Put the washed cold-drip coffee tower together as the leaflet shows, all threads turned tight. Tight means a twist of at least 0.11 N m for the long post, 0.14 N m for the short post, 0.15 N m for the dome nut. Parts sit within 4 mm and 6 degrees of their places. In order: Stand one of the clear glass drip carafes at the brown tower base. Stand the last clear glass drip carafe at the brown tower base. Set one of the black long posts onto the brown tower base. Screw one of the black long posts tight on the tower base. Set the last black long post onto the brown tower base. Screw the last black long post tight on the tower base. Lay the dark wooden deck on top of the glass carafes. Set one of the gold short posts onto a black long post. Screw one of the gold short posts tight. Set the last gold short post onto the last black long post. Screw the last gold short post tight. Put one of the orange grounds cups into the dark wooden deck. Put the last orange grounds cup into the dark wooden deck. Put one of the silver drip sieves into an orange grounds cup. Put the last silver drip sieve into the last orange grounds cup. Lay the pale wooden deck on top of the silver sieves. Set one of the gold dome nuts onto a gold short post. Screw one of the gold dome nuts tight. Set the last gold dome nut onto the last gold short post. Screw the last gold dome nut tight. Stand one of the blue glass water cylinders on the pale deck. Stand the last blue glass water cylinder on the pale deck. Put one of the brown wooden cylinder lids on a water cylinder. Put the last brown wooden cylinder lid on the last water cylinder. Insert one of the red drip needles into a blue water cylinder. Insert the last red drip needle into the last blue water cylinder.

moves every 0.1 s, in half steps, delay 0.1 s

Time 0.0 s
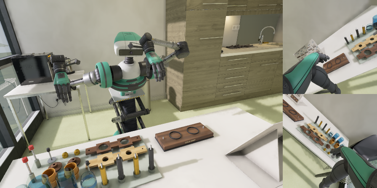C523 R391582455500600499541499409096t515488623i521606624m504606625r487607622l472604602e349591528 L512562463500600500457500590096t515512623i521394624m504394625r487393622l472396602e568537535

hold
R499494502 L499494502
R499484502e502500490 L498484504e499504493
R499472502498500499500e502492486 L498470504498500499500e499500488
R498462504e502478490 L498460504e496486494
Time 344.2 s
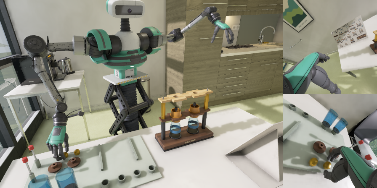C523 R398635399500600500503500400036t515521624i523572625m506573625r490540565l479539559e366514454 L629526526500600500438500578096t515512623i521394624m504394625r487393622l472396602e572516606

R500502500t500499500i500501500m500500501r500500501l501500500
Rl500500501
Rt499491502m500504501r500500501
Rt500501501i500498501m500497500
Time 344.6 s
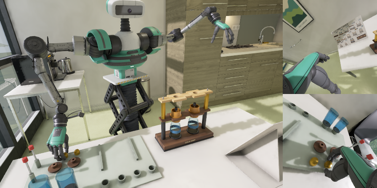C523 R398636399500600500503500400032t515524624i523571625m506571625r490540566l479539559e366515453 L629526526500600500438500578096t515512623i521394624m504394625r487393622l472396602e572516606

Rt500509500i500491500m500490500
Rt500513500i500488500m500488500
Rt500507499i500497499m500498499
Rt501510497i500498499m500498498r500500498l501500498
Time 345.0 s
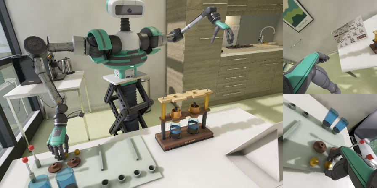C523 R398636399500600500503500400022t515528625i524565626m506565626r490541566l478539560e366515453 L629526526500600500438500578096t515512623i521394624m504394625r487393622l472396602e572516606

Rt502517494i499496497m499495496r500500497
Rt501515495i499494498m499493497l501500497
Rt501515496i499491498m500490497r500500497
Rm500490497r500500497l501500497
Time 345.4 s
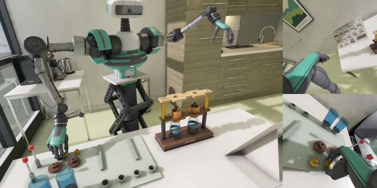C523 R398636399500600500503500400020t516531624i524566625m506566625r490540563l479539557e366515453 L629526526500600500438500578096t515512623i521394624m504394625r487393622l472396602e572516606

hold
Rr500500497l500500498
R500496500t501516495m500492497l500500498
R500480500
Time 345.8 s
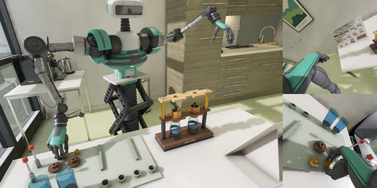C523 R398636399500600500503500400019t515530624i524564625m506565625r490540560l479539554e366515453 L629526526500600500438500578096t515512623i521394624m504394625r487393622l472396602e572516606

R500462500r500501498l500501498
R502442501
R506428501
R522416501501498498500r499501498l500501499
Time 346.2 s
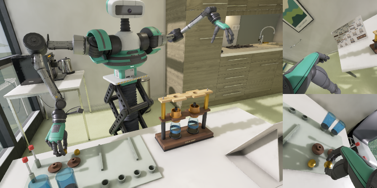C523 R398629399500600500503500400019t515530624i524565625m506565625r490541558l479540552e365510458 L629526525500600500438500578096t515512623i521394624m504394625r487393622l472396602e572516606

R539412501501496498500
R562422500500490500500
R581436500502484501500r500502499l500501499
R593450499502482501500
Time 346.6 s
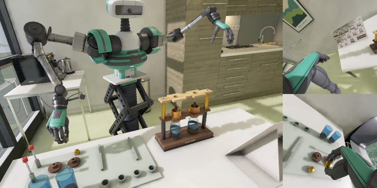C523 R407611399500600500507500400019t515530624i524565625m506565625r490542556l478541551e366498463 L629526526500600500438500578096t515512623i521394624m504394625r487393622l472396602e572516606

R600460498500482500500
R604464499501480498500
R604464499501480498500
R602464498500482500500
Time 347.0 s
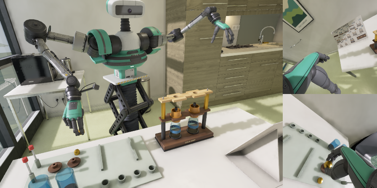C523 R428601399500600501521501402019t515530624i524565625m506565625r490543556l478542550e368497458 L629526526500600500438500578096t515512623i521394624m504394625r487393622l472396602e572516606

R601464500500482500500
R601464500498480499500
R603464501499480497500
R602464503501482498500
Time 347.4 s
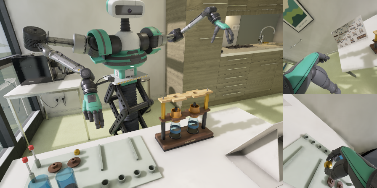C523 R451593398499600500535500406019t515530624i524565625m506565625r490543556l478542550e371506449 L629526526500600500438500578096t515512623i521394624m504394625r487393622l472396602e572516606

R601464505500482500500
R601462509498480499500
R602462512498480499500
R602462514500482500500e569578450
